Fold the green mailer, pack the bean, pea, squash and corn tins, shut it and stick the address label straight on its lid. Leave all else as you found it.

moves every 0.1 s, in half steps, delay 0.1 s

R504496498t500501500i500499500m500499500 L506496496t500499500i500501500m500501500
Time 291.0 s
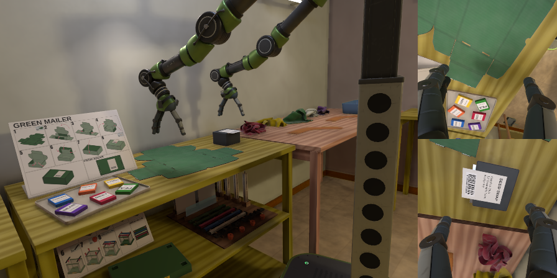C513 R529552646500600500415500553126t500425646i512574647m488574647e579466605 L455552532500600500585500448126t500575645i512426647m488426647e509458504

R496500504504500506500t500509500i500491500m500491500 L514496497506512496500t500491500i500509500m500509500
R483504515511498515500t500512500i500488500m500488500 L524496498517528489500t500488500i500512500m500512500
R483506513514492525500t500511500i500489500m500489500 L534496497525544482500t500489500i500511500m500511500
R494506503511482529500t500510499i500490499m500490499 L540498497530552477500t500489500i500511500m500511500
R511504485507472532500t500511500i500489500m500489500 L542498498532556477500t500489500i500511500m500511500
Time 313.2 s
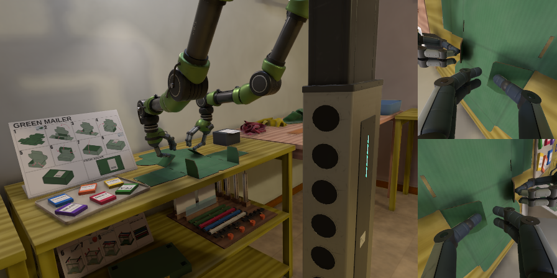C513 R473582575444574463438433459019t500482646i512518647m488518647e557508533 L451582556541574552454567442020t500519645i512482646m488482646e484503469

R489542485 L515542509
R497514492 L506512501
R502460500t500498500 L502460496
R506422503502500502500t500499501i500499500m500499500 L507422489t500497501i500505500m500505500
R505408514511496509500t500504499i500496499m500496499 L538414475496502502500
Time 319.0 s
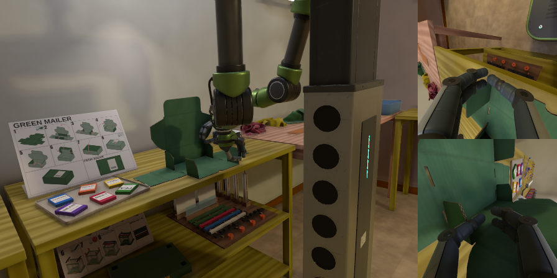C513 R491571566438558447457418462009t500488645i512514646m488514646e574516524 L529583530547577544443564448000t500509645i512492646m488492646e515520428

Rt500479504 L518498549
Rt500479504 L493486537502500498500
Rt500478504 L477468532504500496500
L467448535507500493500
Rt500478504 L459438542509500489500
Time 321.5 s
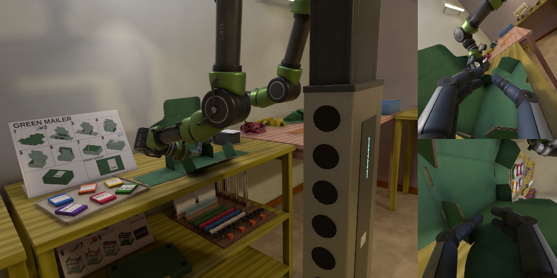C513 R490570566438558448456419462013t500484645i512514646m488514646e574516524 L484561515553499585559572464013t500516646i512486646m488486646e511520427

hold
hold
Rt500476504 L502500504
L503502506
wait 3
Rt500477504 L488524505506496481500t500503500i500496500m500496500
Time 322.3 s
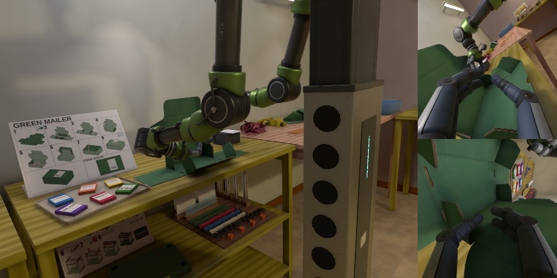C513 R490570566438558448456419461013t500484645i512514646m488514646e574516524 L484561515553499585559572464013t500516646i512486646m488486646e511520428

L473542512511492463500t500496500i500504500m500504500
L456534524508486455500t500495500
Rt500477504 L445512537500482456500
L438498547491478461500t500497499i500502499m500502499
Rt500477504 L434496556481476463500t500491496i500507497m500507497
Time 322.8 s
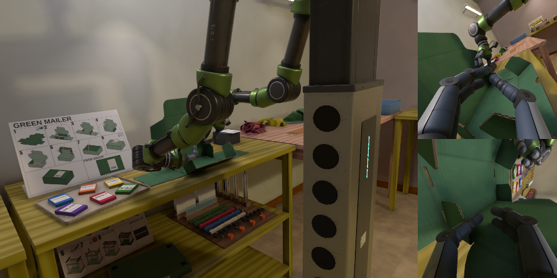C513 R490570566438558448456419462013t500484646i512514646m488514646e574516524 L477566519544484588577557472006t500512646i512489646m488489646e501518434

R506522497496500500500 L433506560475476468500t500485493i500511496m500511496
Rt500478504 L433518562469474470500t500486493i500511496m500511496
L437536566462472473500t500492496
L445548565458470475500t500508505i500495503m500495503
L469544555466478483500t500510505
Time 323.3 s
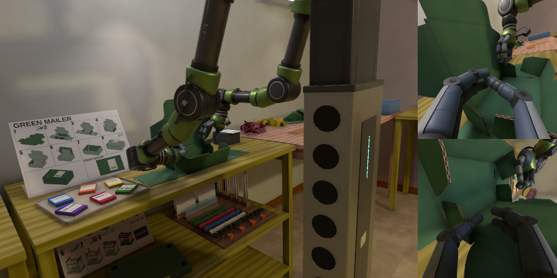C513 R490570566438558448456419461013t500484646i512514646m488514646e574516524 L462569532523498597593531479000t500504642i512495644m488495644e491515442

Rt500478503 L493534539t500510505
L508526523t500507503
L511526511
L510522503
R506516496 Lt500502500
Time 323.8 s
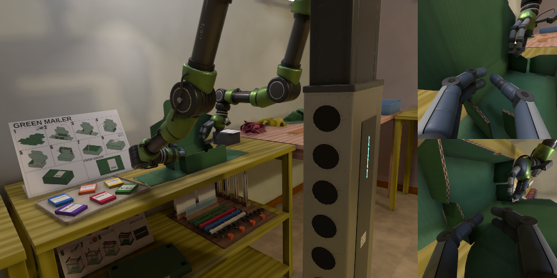C513 R491570566438558448456419461013t500484646i512514646m488514646e574516524 L460573538517507598595524481005t500513647i512491647m488491647e489514445

R506492496t500478503 Lt500501499
R504466498
R504446498t500482502 Lt500500499
R508438503t500488500i500504500m500504500
R542452517502500498500t500506498 Lt500499500
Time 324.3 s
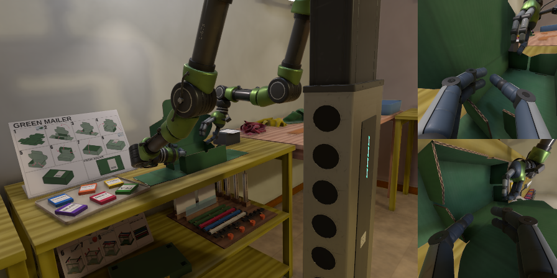C513 R491565566438558447456418462033t500464649i512514646m488514646e574516524 L460574538518510598595523481005t500513646i512491647m488490647e489514445

R579478531504498496500t500515497 Lt500499500
R605508549505498494500t500516497 Lm500501499
R612530561505498492500t500511498 Lt500500499
R608548569507498491500 Lt500500499m500502499
R605558573507498491500
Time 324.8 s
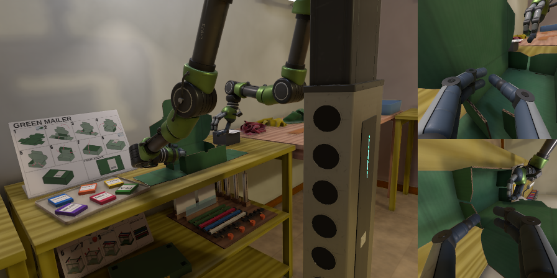C513 R510564575441562448453421459021t500480645i512518646m488518646e580517523 L461574538517509598595523481003t500510645i512491647m488490647e489514445

R601564576507498491500t500501500
R600568572507498491500
R602576564507498491500 Lt500501501m500503500
R597576552
R571558534 Lm500503499
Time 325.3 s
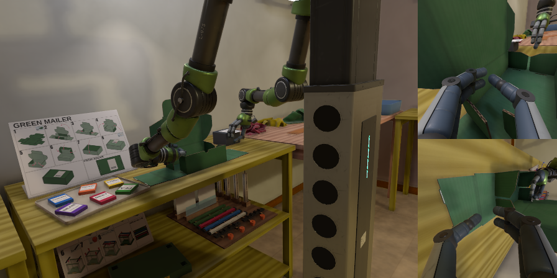C513 R531579589445567450450426456020t500481645i512518646m488518646e582516529 L460574538518510598595523481003t500511645i512491647m488490647e489514444

hold
hold
R502504502502500498500
R500500500
hold
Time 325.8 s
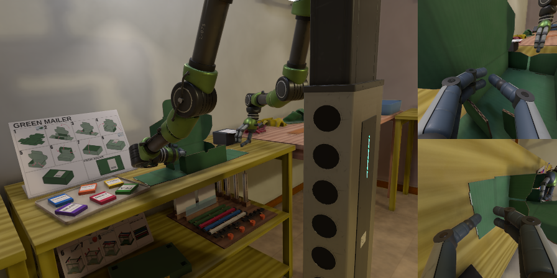C513 R536583591445568451450426455020t500481645i512518646m488518646e583516530 L461574538518510598595523481002t500511646i512491647m488491646e489514444

R500508498
R500526496
R497536494
R493534493 Lm500501500
R489524491
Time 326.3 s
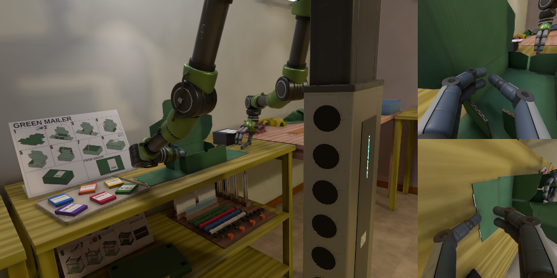C513 R535587591446568451449427455020t500481645i512518646m488518646e583516531 L461574538518510598595523481002t500511646i512491647m488491646e489514444

R483514483
R483500483
R485488485
R487478487
R487470487
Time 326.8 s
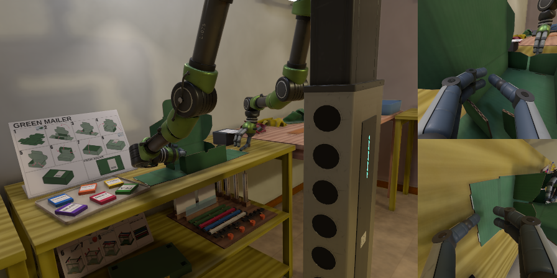C513 R534587589446569452449427454024t500477646i512518646m488518646e583516529 L461574538518510598595523480003t500510646i512491647m488491647e489514445

R485460485t500506499
R478452480t500508499
R469446470t500510498
R456444460t500511498
R443450445t500512497
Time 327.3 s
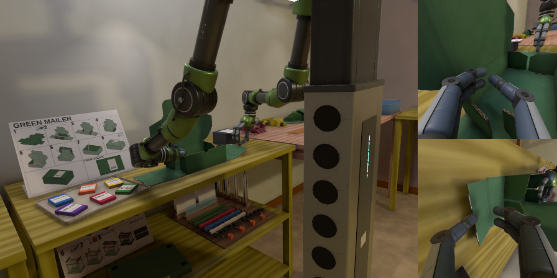C513 R531578587446570452448428454025t500476646i512518646m488518646e583517527 L461574538518510598595523480003t500510646i512491647m488491647e489514445

R430458432t500510498
R450468450t500499501
R500470496494500504500t500499501i500494499m500494499
R552488546t500505498i500488497m500488497
R589522581496500504500t500517492i500482494m500482494
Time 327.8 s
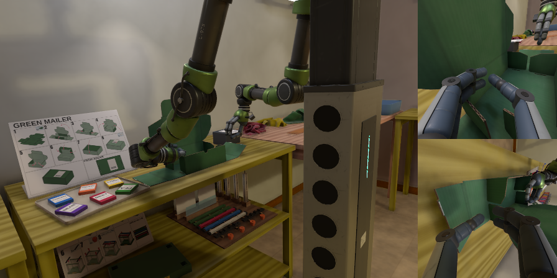C513 R524570580446568451449427455012t500487644i512516646m488516646e583518522 L460574538517509598595523481002t500510645i512491647m488491647e489514444

R587542579t500520489i500482492m500482492
R559536553t500495505i500501503m500501503
R528518524t500490506i500506504m500506504 Lm500502499
Rt500492505i500505503m500505503
Rt500498501i500500501m500500501
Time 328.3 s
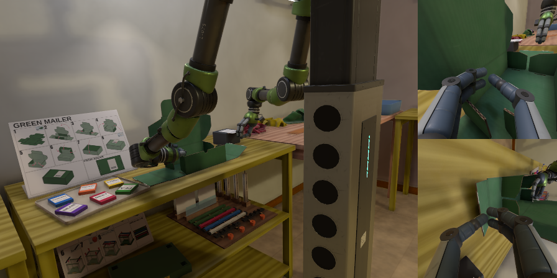C513 R537575592444566450451425456002t500490644i512509646m488509646e584516530 L461574538517510598595523481002t500510645i512491647m488491646e489514444

Rt500509496i500492497m500492497
Rt500500501i500499500m500499500
Rt500505498i500496498m500496498 Lm500501500
R498502500t500496503i500504502m500504502
R498502502
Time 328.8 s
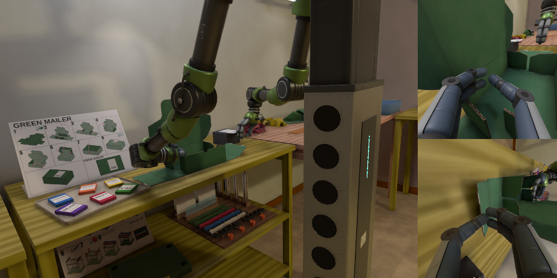C513 R537575592445567450450426455000t500494643i512505645m488505645e584516530 L461574538518510598595523481002t500510645i512491647m488491646e489514444

Rt500496502
hold
R498500500i500501500m500501500
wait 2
R495526506
R493554511
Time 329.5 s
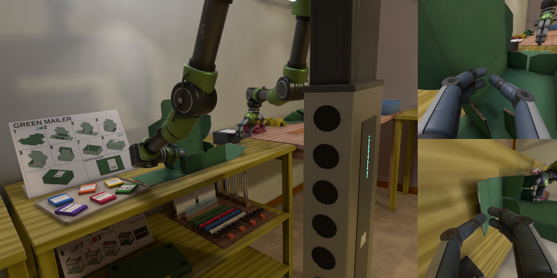C513 R537576593445567450450426455002t500490645i512509646m488509646e584516531 L461574538517510598595523481002t500510645i512491647m488491647e489514444

R489576517
R485578513 Lt500501500
R460560483502500498500
R438534453504500496500
R431514440
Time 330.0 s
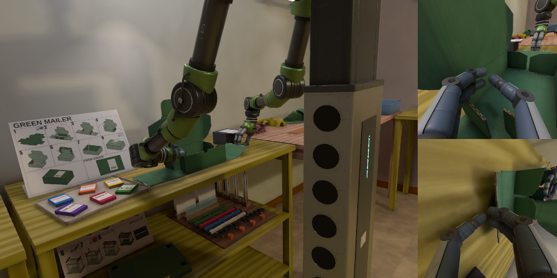C513 R533588593445567450450426455002t500490645i512509646m488509646e582514535 L461574538517510598595523481003t500510645i512491647m488491647e489514444

R439508439
R449512446i500503502m500504502
R458510453500500500500i500505502
R464504457492498505500i500507503m500507503
R468492459487498511500t500498500i500510503m500510503
